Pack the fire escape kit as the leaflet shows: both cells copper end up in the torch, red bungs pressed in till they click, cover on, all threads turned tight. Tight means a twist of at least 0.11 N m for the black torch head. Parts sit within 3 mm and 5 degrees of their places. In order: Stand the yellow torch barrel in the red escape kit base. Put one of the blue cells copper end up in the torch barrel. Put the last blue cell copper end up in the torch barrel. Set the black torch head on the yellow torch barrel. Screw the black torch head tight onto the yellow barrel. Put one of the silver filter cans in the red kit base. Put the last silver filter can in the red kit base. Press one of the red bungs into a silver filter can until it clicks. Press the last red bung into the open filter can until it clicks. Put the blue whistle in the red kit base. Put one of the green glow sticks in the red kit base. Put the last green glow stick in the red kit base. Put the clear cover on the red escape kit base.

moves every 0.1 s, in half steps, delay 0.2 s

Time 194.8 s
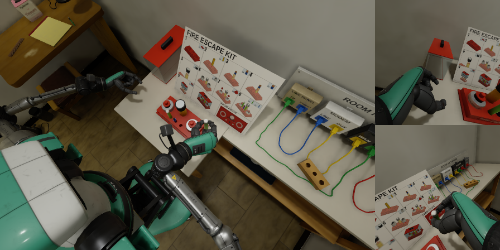C570 R495638301506561579600500493003t515533624i516558626m507545562r490543556l478541551e521622202 L421667359574562473466500406028t515483624i515424625m506457574r490460566l479461559e303624310

R413538542501482501500e484514579
R421554536500482500500e486522563
R443560524500484500500e488526542
R466556513500490500500e491524522
R486538505
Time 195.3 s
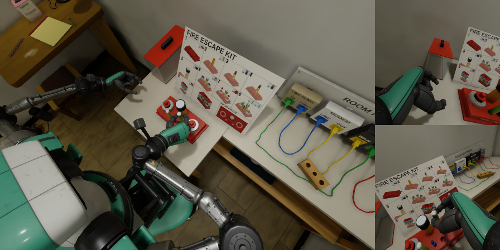C570 R474649311494561579600499508003t515533624i516558626m507545562r490543556l478541551e518626220 L421667359574561473466500406028t515483624i515424625m506457574r490460566l479461559e303624310

hold
hold
hold
hold
hold
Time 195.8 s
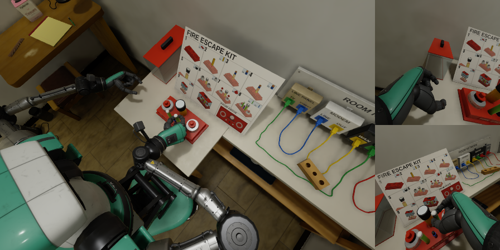C570 R472654312493561579600500509003t515533624i516558626m507545562r490543556l478541551e517628222 L421668359574562473466500406028t515483624i515424625m506457574r490460566l479461559e303624310

hold
hold
R500498500
hold
hold
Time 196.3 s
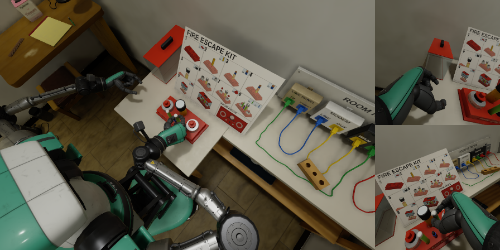C570 R472653312493561579600500509003t515533624i516558626m507545562r490543556l478541551e517628222 L421668359574562473466500406028t515483624i515424625m506457574r490460566l479461559e303624310

hold
R500508497
R499516499500500497500
R499522499
R499522499500500497500
